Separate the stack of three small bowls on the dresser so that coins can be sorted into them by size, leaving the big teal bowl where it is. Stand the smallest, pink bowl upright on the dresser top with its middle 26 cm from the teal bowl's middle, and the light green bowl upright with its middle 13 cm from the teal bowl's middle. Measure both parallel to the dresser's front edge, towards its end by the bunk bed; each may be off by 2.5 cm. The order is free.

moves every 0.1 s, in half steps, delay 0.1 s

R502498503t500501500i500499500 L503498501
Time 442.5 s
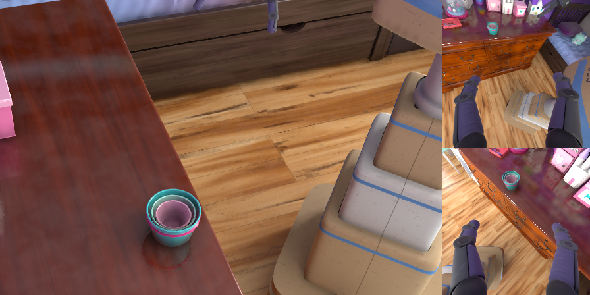C547 R530692515476574437408502538126t500426646i500574647e540635613 L653672469421560513499478597126t500575646i500426647e755655454

Rt500501499i500487501
R503496501t500515504i500472504
Rt500533508i500450503
Rt500533506i500453498
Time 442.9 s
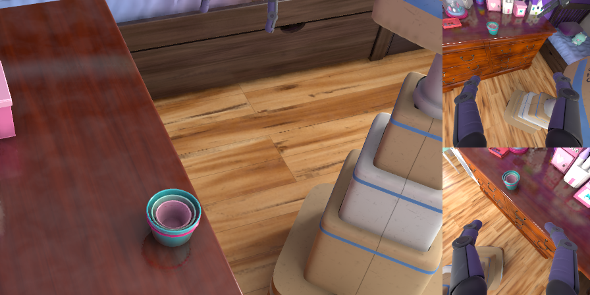C547 R530692515476574437408502538089t500441650i500546651e540635613 L653672469421560513499478597126t500575646i500426647e755655454

Rt500531503i500467496
Rt500520499i500484496
Rt500515497
Rt500512496
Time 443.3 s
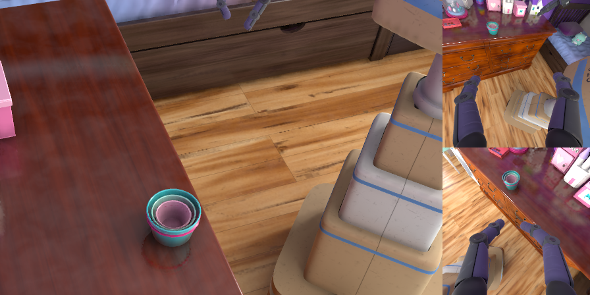C547 R530692515476574437408502538023t500474652i500514647e540635613 L653672469421560513499478597126t500575646i500426647e755655454

Rt500512494
hold
hold
hold
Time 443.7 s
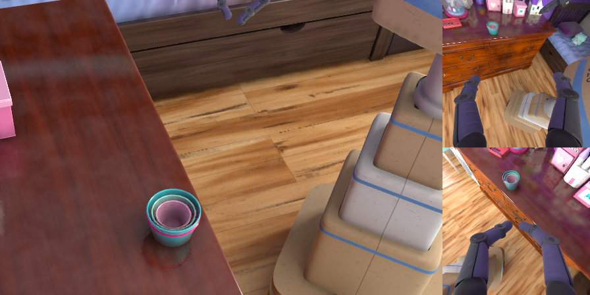C547 R530692515476574437408502538010t500486646i500513647e540635613 L653672469421560513499478597126t500575646i500426647e755655454

hold
hold
R502496503
R505494504
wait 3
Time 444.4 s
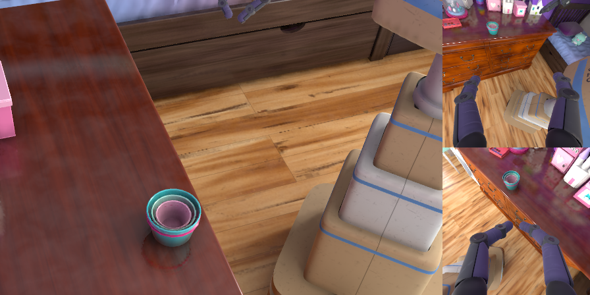C547 R531692515476574437408502538010t500486646i500513647e540635613 L653672469421560513499478597126t500575646i500426647e755655454

R501500502 L502502503
R502512503e495524499 L502512503e493522497
R502526503e492544498 L503526501e490542494
R503540501e491552496 L503540501e491552493
R501548502e490556494 L501548502e495556496
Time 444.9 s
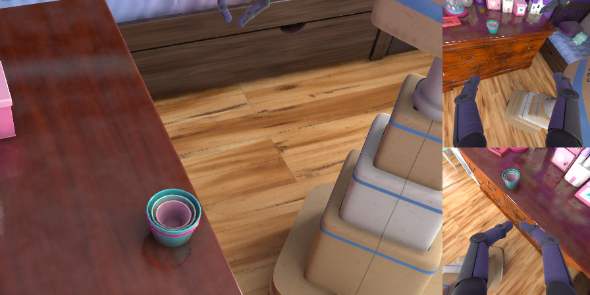C547 R531696515476574437408503538010t500486646i500513647e539643613 L653677469421560513499478597126t500575646i500426647e754662453

R503544501e492552495 L501544502e495550496
R504538502e498542497 L504538502e495548496
R502536503e504530500 L504536502e495546496
R502538503e512518500 L504540502e495546496
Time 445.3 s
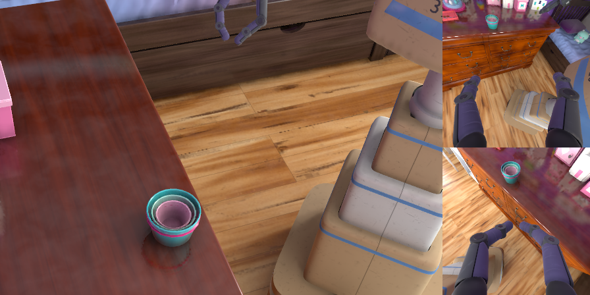C547 R531707515476574437408503538010t500486646i500513647e539652613 L653687469421560513499478597126t500575646i500426647e753673453

R504538502e516508500 L503538501e495544496
R504536502e521500499 L503536501e493544497
R501534502e526492496 L501534502e493542497
R501528502e530488496 L502530503e492540495
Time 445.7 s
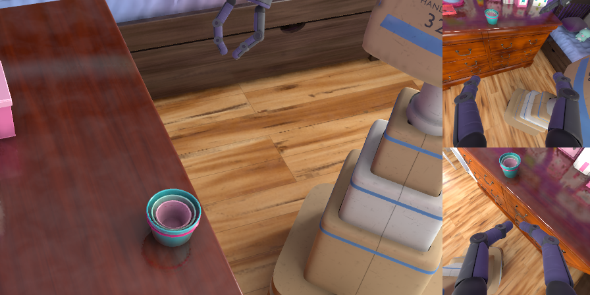C547 R531716515476574437408502538010t500486646i500513647e543652613 L653696469421560513499478597126t500575646i500426647e752683452

R503516501e532488495 L504518502e491530496
Re521488497
hold
hold
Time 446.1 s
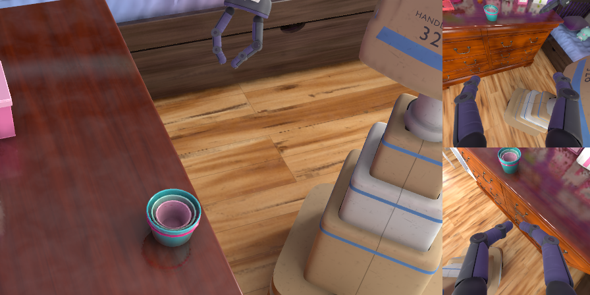C547 R531719515476574437408502538010t500486646i500513647e548650612 L653699469421560513499478597126t500575646i500426647e751686451

hold
hold
R501498502
R496492500497502499500
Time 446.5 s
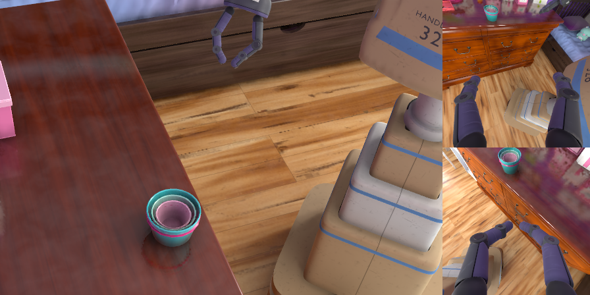C547 R531719515476574437408502538010t500486646i500513647e548650612 L653699469421560513499478597126t500575646i500426647e751687451

R481484495491508496500
R464476491486516492500e486524508
R447468490480522491500e480536510 L501498502
R432462487476526487500e477544512
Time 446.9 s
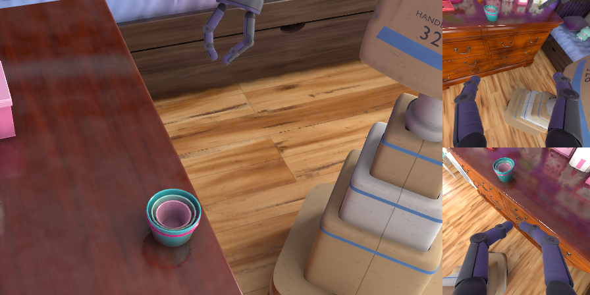C547 R523714513473569433413512547010t500486646i500513647e546655614 L653699469421560513499478597126t500575646i500426647e751686451

R418458488470530481500e474556511
R408458490467534476500e470562504
R399464490465538472500e465570495
R403486486469534467500e457576479
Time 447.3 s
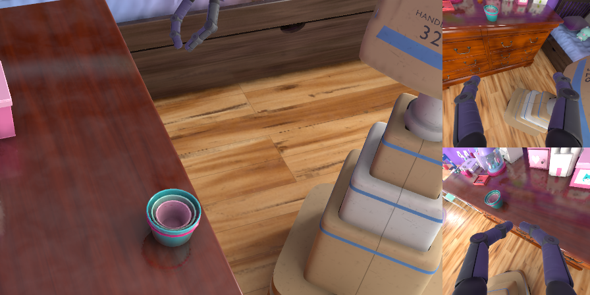C547 R502706510467557425431540561010t500486646i500513647e540668616 L653699469421560513499478597126t500575646i500426647e751686451

R423530469480520466500e448584456
R453572444492504467500e444584433
R482592422500494469500e446574413
R505594406506486475500e455562397
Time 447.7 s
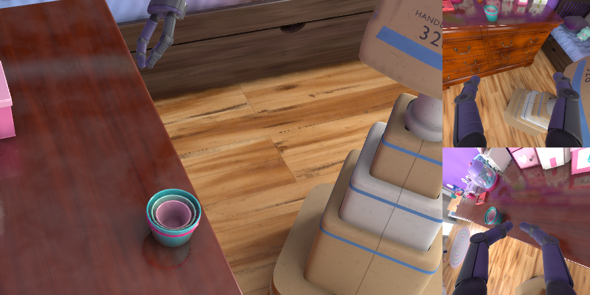C547 R490719498478559422449561560010t500486646i500513647e529685602 L652699469421561513499478597126t500575646i500426647e751687451

R523592393511480479500
R537576390515478486500e476540365
R549562387519476493500e488498363
R549532394519476505500e499472366
